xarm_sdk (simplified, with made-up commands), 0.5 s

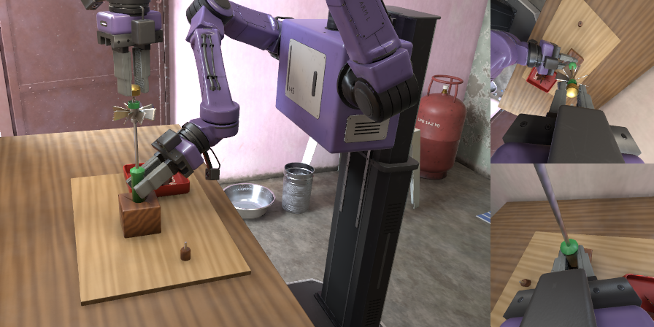R 548 205 98, 82 28 -50, 33 -94 0, 21. L 549 205 290, 0 0 -100, 88 48 0, 24. Base. Camera 633 1028 521, -31 -86 -41, -95 31 5
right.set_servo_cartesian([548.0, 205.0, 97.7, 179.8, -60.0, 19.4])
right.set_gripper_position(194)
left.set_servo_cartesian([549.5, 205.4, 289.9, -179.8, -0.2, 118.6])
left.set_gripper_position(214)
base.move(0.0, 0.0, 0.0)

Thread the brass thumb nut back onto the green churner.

right.set_servo_cartesian([547.8, 205.0, 97.4, 179.8, -60.1, 19.4])
right.set_gripper_position(0)
left.set_servo_cartesian([549.8, 205.5, 278.8, -179.8, -0.2, 118.6])
left.set_gripper_position(0)
base.move(0.1, 0.0, 0.0)
